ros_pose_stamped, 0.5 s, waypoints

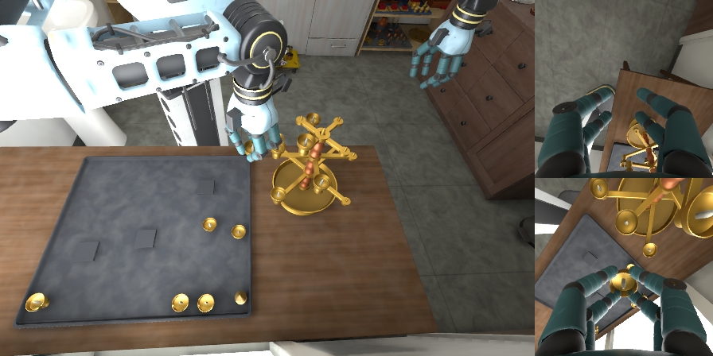R 385 -118 296, 0 -1 -100, 100 9 0, 13, tips 19 -15 130, 19 14 130, -19 13 130, -19 -12 130. L 502 379 299, 0 0 -100, 88 -47 0, 32, tips 19 24 131, 19 -24 131, -19 -24 131, -19 24 131. Base. Camera 622 -321 686, -36 39 -85, 68 74 5
right_pose: {position: {x: 0.3853, y: -0.1176, z: 0.2956}, orientation: {x: 0.675, y: 0.737, z: -0.003, w: 0.003}}
right_gripper: {position: 0.0130}
right_thumb: {thumb_x: 0.0193, thumb_y: -0.0150, thumb_z: 0.1301}
right_index: {index_x: 0.0186, index_y: 0.0142, index_z: 0.1300}
right_middle: {middle_x: -0.0186, middle_y: 0.0125, middle_z: 0.1301}
right_ring: {ring_x: -0.0186, ring_y: -0.0116, ring_z: 0.1301}
left_pose: {position: {x: 0.5024, y: 0.3794, z: 0.2990}, orientation: {x: 0.857, y: 0.516, z: 0.000, w: 0.002}}
left_gripper: {position: 0.0320}
left_thumb: {thumb_x: 0.0188, thumb_y: 0.0242, thumb_z: 0.1313}
left_index: {index_x: 0.0186, index_y: -0.0240, index_z: 0.1307}
left_middle: {middle_x: -0.0186, middle_y: -0.0245, middle_z: 0.1308}
left_ring: {ring_x: -0.0186, ring_y: 0.0242, ring_z: 0.1310}
base: {forward: 0.0000, left: 0.0000, turn_left: 0.000}

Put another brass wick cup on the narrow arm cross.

right_pose: {position: {x: 0.3821, y: 0.0176, z: 0.3428}, orientation: {x: 0.673, y: 0.740, z: 0.001, w: 0.002}}
right_gripper: {position: 0.0000}
right_thumb: {thumb_x: 0.0189, thumb_y: -0.0087, thumb_z: 0.1278}
right_index: {index_x: 0.0186, index_y: 0.0043, index_z: 0.1261}
right_middle: {middle_x: -0.0186, middle_y: 0.0017, middle_z: 0.1259}
right_ring: {ring_x: -0.0186, ring_y: -0.0013, ring_z: 0.1252}
left_pose: {position: {x: 0.5023, y: 0.3803, z: 0.2987}, orientation: {x: 0.857, y: 0.516, z: 0.000, w: 0.002}}
left_gripper: {position: 0.0321}
left_index: {index_x: 0.0186, index_y: -0.0249, index_z: 0.1306}
left_middle: {middle_x: -0.0186, middle_y: -0.0244, middle_z: 0.1307}
left_ring: {ring_x: -0.0186, ring_y: 0.0247, ring_z: 0.1309}
base: {forward: -0.0002, left: 0.0003, turn_left: 0.001}
